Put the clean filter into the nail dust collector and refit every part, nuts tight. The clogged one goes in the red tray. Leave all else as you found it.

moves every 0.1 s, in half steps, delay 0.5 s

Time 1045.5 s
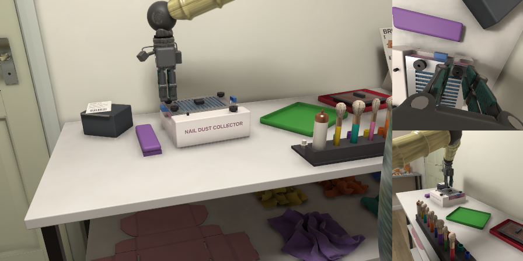C522 R474569504500600500462500592032e587479477

R500502500500402500500e506526511
R500502500500414500500
R500504498500430500500
R500500500500462500500
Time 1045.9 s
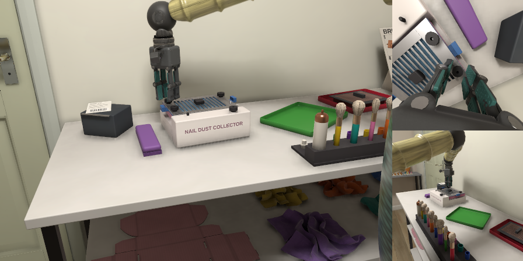C522 R474568504500600500408500539032e589484480

R500500500500488500500
hold
R500500498500502500484
hold
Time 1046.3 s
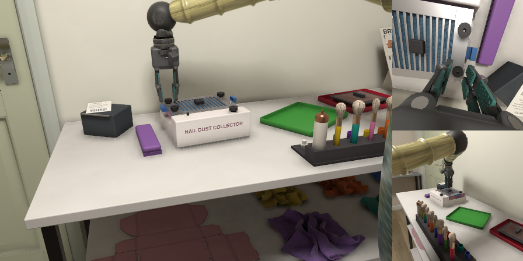C522 R474569504500600500404500471032e590488482

R498498500500500500500
hold
R500498500500506500500
R500498500500534500494e500498500
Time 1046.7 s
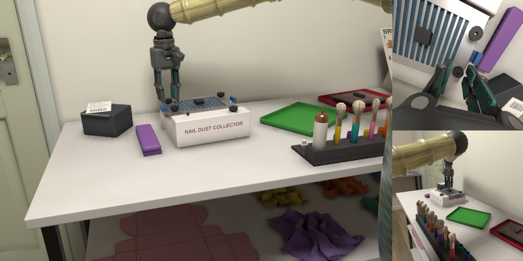C522 R474569504500600500408500461032e590489482

R500498500500562500500
R500498500500584500500e493482493
R500498500500596500500
R498498500500600500500e492478488
